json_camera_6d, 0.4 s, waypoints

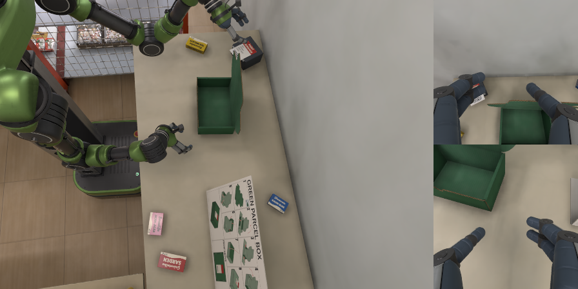R -137 -22 1233, 49 10 87, 40 86 -32, 66, tips 0 -42 145, 12 41 147, -12 41 147. L 99 -423 1098, 70 22 68, 1 95 -32, 66, tips 0 42 146, 12 -41 146, -12 -41 147. Base. Camera 2103, 8 -31 -95
{"right": {"position": [-0.137, -0.022, 1.233], "rotation": [0.780, -0.498, -0.380, 0.395, 0.862, -0.318], "gripper": 0.066, "thumb": [0.000, -0.042, 0.145], "index": [0.012, 0.041, 0.147], "middle": [-0.012, 0.041, 0.147]}, "left": {"position": [0.099, -0.423, 1.098], "rotation": [0.714, -0.233, -0.660, 0.014, 0.948, -0.318], "gripper": 0.066, "thumb": [0.000, 0.042, 0.146], "index": [0.012, -0.041, 0.146], "middle": [-0.012, -0.041, 0.147]}, "base": [0.000, 0.000, 0.000]}

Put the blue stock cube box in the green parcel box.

{"right": {"position": [-0.135, -0.019, 1.233], "rotation": [0.780, -0.497, -0.380, 0.396, 0.862, -0.315], "gripper": 0.066, "thumb": [0.000, -0.042, 0.145], "index": [0.012, 0.041, 0.147], "middle": [-0.012, 0.041, 0.146]}, "left": {"position": [0.102, -0.419, 1.098], "rotation": [0.715, -0.231, -0.660, 0.014, 0.949, -0.316], "gripper": 0.066, "thumb": [0.000, 0.043, 0.146], "index": [0.012, -0.041, 0.146], "middle": [-0.012, -0.041, 0.147]}, "base": [0.039, -0.059, -0.191]}
